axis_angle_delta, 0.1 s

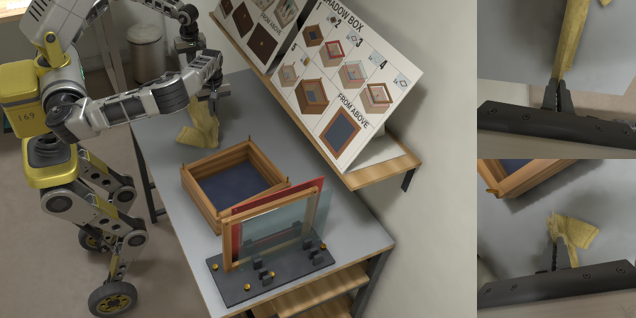R 493 -101 956, 0 0 -100, -100 3 0, 4. L 500 189 957, 0 0 -100, -100 2 0, 4. Base. Camera 161 -1236 1945, 24 65 -72, 94 -35 0

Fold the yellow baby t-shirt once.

right position: 0.7 0.0 -0.7; rotation: 0.38 -0.92 -0.07 0.1; gripper: 0.3
left position: 0.7 0.0 -0.7; rotation: 0.05 -0.98 0.20 0.1; gripper: 0.2
base: 0.0 0.0 0.0
